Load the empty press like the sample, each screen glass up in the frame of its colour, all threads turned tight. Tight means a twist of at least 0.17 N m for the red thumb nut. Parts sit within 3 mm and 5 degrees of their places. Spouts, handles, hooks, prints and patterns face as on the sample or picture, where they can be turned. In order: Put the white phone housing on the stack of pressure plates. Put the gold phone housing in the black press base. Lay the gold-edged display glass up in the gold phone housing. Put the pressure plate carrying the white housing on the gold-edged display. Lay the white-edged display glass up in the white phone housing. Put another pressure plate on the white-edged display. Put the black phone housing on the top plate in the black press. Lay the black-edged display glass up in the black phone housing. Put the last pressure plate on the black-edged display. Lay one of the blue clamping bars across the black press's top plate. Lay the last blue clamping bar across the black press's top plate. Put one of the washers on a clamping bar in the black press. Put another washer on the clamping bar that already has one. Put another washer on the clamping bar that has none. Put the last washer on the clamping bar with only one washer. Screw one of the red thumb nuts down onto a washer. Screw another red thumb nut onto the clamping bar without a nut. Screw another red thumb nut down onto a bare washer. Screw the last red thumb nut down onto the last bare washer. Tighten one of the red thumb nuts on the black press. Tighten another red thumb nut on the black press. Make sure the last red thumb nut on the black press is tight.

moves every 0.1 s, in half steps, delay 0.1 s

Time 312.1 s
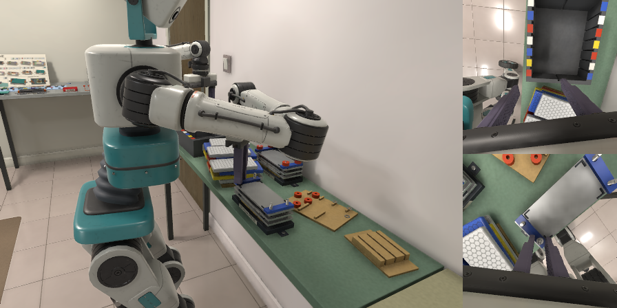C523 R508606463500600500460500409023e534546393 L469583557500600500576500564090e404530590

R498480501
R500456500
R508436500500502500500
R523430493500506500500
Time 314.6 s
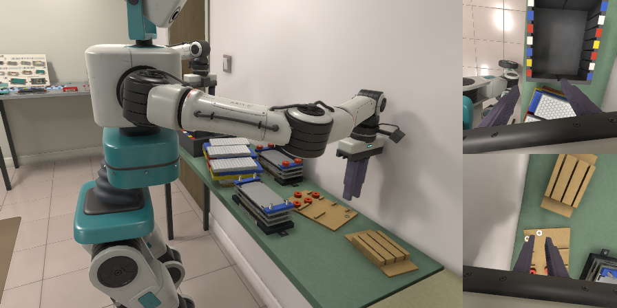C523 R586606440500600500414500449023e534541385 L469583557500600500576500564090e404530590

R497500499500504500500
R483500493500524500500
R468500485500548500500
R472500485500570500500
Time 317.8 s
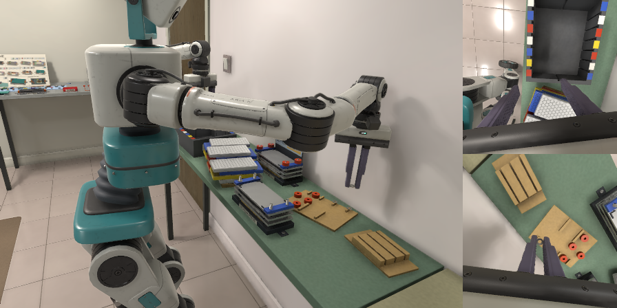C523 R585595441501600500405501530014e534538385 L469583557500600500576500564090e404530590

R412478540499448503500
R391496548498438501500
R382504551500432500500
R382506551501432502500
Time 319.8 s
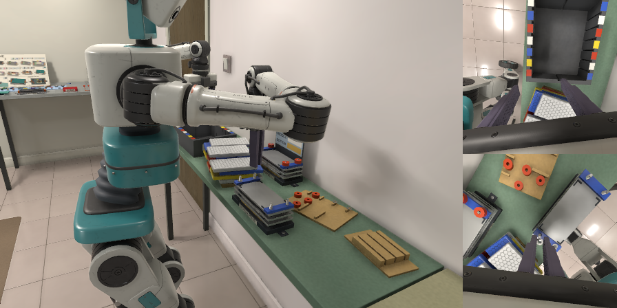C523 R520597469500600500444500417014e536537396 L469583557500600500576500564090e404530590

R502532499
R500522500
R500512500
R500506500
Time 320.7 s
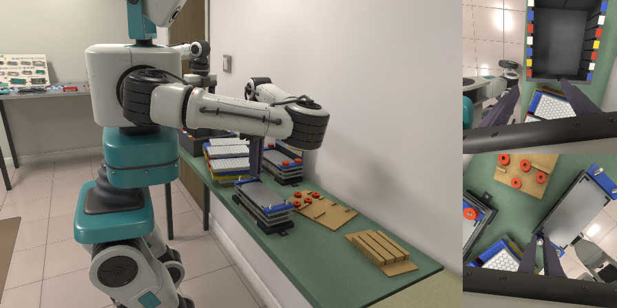C523 R520604469500600500444500417014e535542395 L469583557500600500576500564090e404530590

R500510500501500502509
R500506500
hold
hold
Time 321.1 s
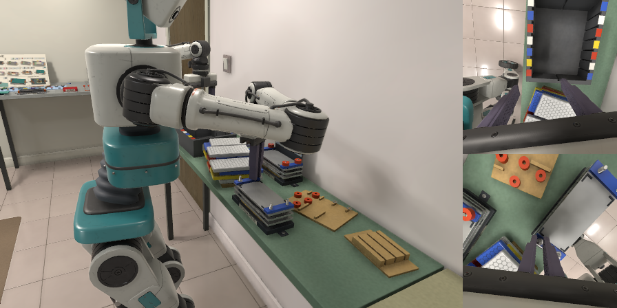C523 R520606469499600500444500417014e535543395 L469583557500600500576500564090e404530590

R500500500
hold
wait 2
R500480500
R500458500500498500500
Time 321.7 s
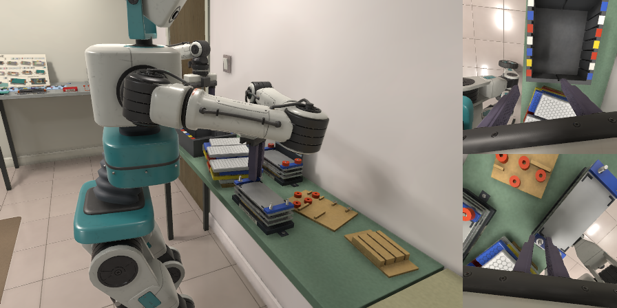C523 R520606469499600500444500417023e535543395 L469583557500600500576500564090e404530590

R504438499500492500500
R511432496500480500500
R527448492499458498500
R540470488499434498500
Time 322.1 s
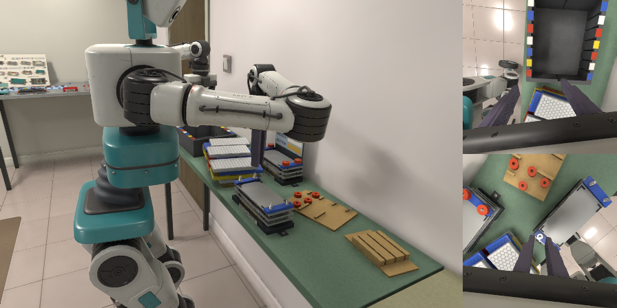C523 R522593468500600501454500411023e536537395 L469583557500600500576500564090e404530590

R552486484499416498500
R555496483499406498500
R557502482499402498500
R559502482499400498500
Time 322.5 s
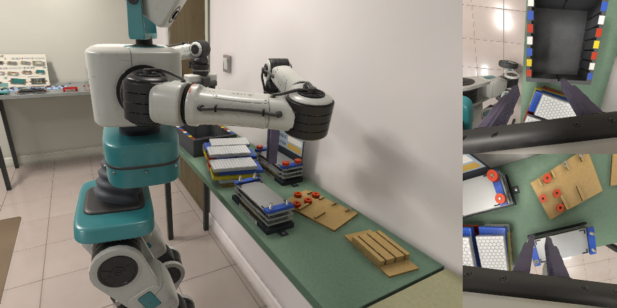C523 R533590465501600500516500401023e535535391 L469583557500600500576500564090e404530590

R559500482499400498500
R557500482499400496500
R557500482499400496500
R557500482499402496500
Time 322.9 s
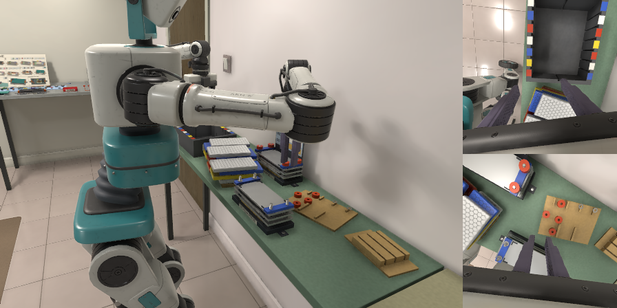C523 R546590461502600501579499439023e535534387 L469583557500600500576500564090e404530590

R557500482499402496500
R557500482497400497500
R557500482497400497500
R558500484497400497500
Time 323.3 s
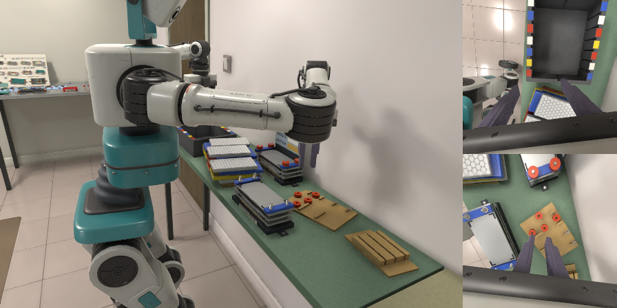C523 R558590457503600501600497508023e534534385 L469583557500600500576500564090e404530590

R557500482497400497500
R557500482497402497500
R557500482496402495500
R558500484496400495500
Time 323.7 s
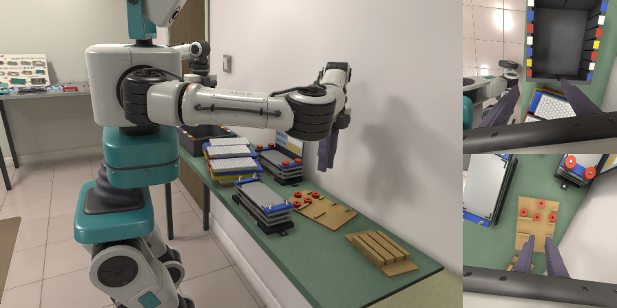C523 R571590454504600502568496573023e535533385 L469583557500600500576500564090e404530590

R558500484496400495500
R557502482494402495500
R554506484494408495500
R548516485496418495500
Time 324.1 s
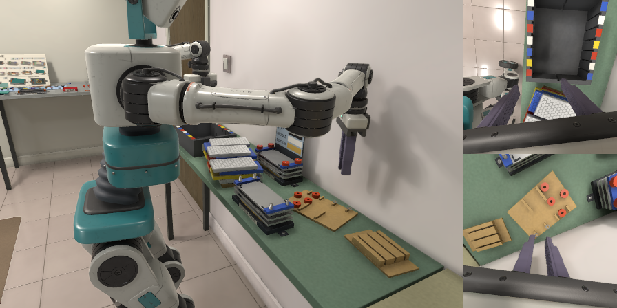C523 R583591450505600502502498600023e535532388 L469583557500600500576500564090e404530590

R532538490499442496500
R519558494499468498500
R508558498497486499500
R502544499
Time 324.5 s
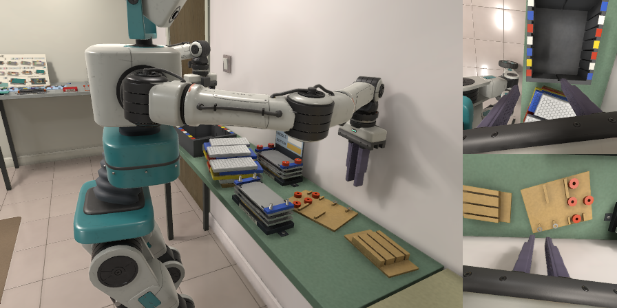C523 R590600448506600503466499594023e535535390 L469583557500600500576500564090e404530590

R500524500
hold
hold
hold
R501514502
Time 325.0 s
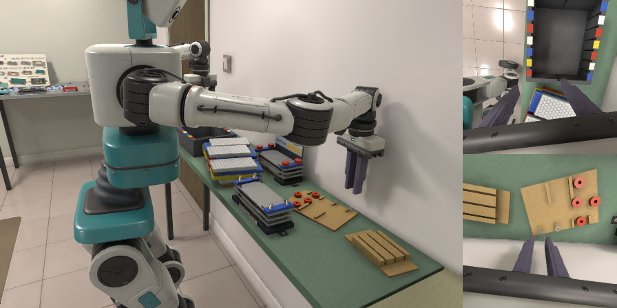C523 R590604448506600503465500594023e535537390 L469583557500600500576500564090e404530590

R501534502
R499556503
R500566500
R500556500
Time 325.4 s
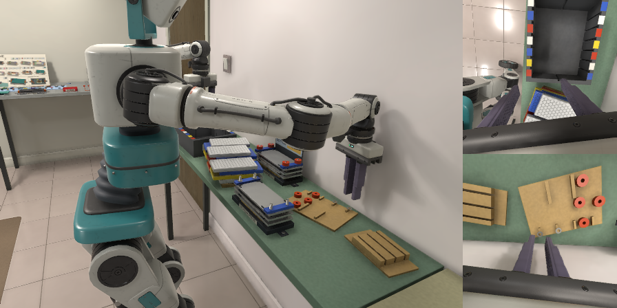C523 R590611448506600503465500594023e535541391 L469583557500600500576500564090e404530590

R501538502
R503518501
R502508499
hold
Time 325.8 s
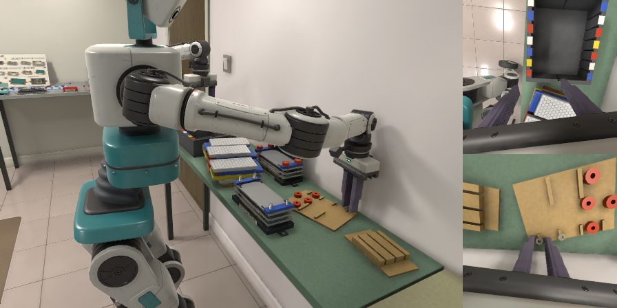C523 R590620449506600503465500594023e535545392 L469583557500600500576500564090e404530590

hold
R500498500500500500489
hold
hold
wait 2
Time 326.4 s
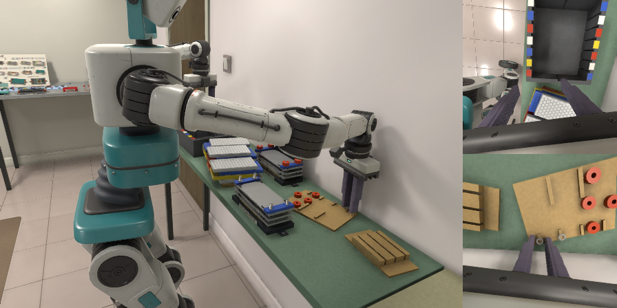C523 R590620449506600503465500594019e534545392 L469583557500600500576500564090e404530590

hold
hold
R500500500500500500497
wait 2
R500482500
R500460500
R500432500
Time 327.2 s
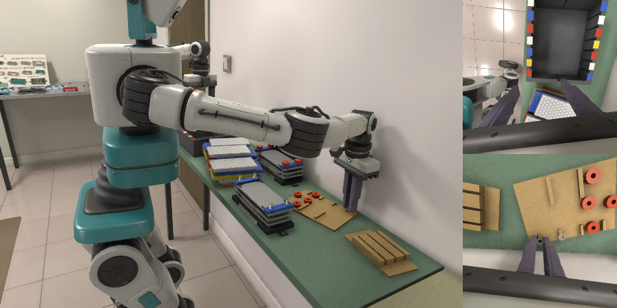C523 R590619448506600503465500594015e535544392 L469583557500600500576500564090e404530590

R500414500
R498406501
R493410498
R471430488
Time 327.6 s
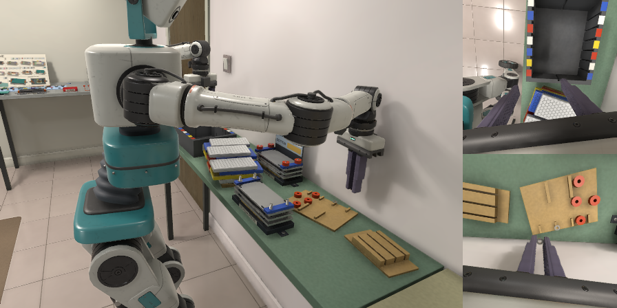C523 R590602449507600503465500594015e535536391 L469583557500600500576500564090e404530590

R443454478499500503500
R417480467499500504500
R396498461499500504500
R384506456499500504500
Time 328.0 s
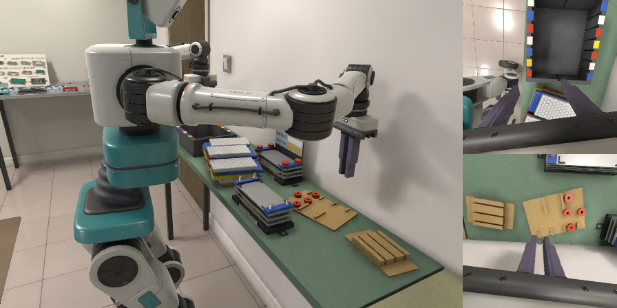C523 R579590444506600503465500594015e533532380 L469583557500600500576500564090e404530590

R381506455497500505500e468498424
R384506456498500507500
R384506456498500507500
R381506455498500507500
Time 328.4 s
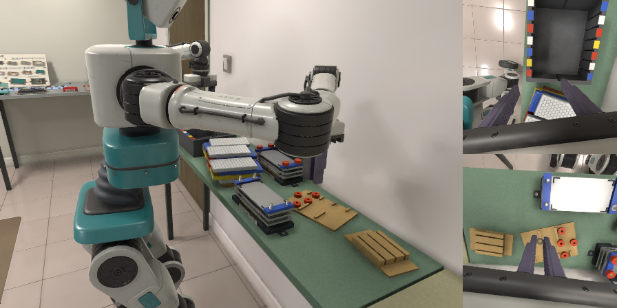C523 R554591434504600501465500594015e526532363 L469583557500600500576500565090e404530590

R386506458
R410506467500500506500
R436504476
R465502488499500504500
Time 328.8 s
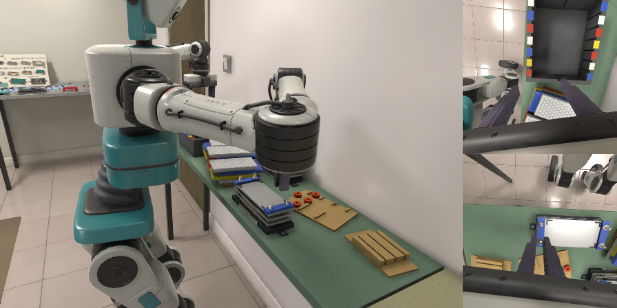C523 R532592425502600501465500594015e518533351 L469583557500600500576500564090e404530590

hold
hold
hold
R500522500501500497500
